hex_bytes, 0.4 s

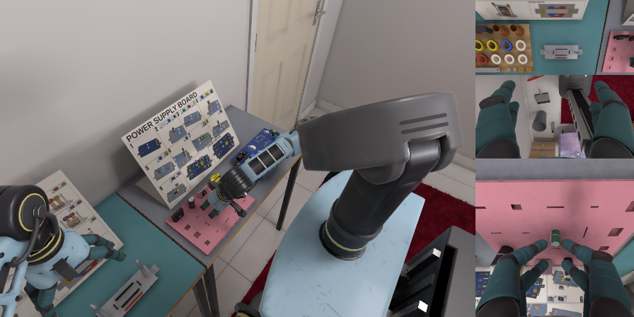R -69 765 493, -33 91 26, -60 0 -80, 20, tips 19 -18 131, 19 18 131, -19 18 131, -19 -18 131. L -269 496 164, 0 100 0, 61 0 79, 112, tips 19 66 131, 19 -66 131, -19 -66 131, -19 66 131. Base. Camera 814, 1 73 68, 100 -2 0

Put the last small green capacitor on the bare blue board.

80A80280E800800800D5E80081A8008007E88018007E57FC800817808800800800800800800000800800800800800800800800800800800800800800800
